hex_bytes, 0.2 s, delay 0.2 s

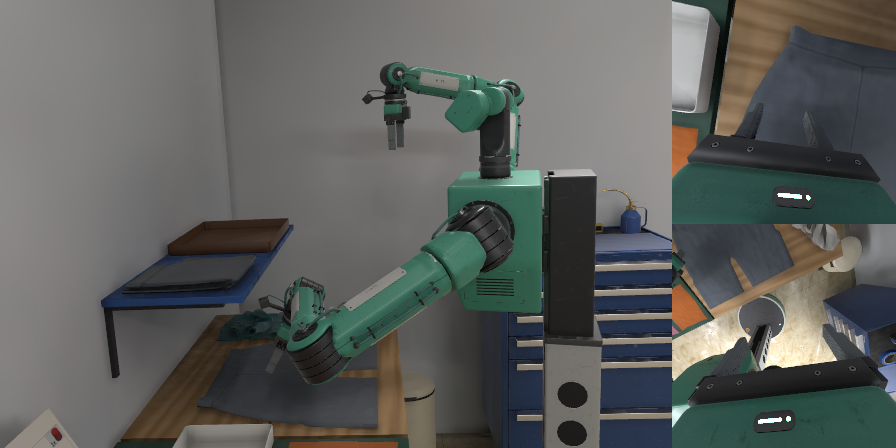R 180 102 1891, 0 100 0, 30 0 95, 110. L -196 626 1504, -48 87 3, 7 0 100, 60. Base. Camera 753, -1 18 98, 100 5 0

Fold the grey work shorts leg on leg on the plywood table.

80080080080080080000091080894B7FE82B7FD74A800800800
